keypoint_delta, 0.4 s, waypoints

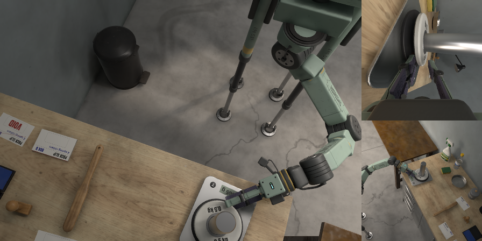R 143 916 92, -89 33 -32, -31 -95 -11, 30. Camera 1883, -1 94 35, 100 1 0

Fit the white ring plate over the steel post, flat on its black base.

R514474504526540512506540504
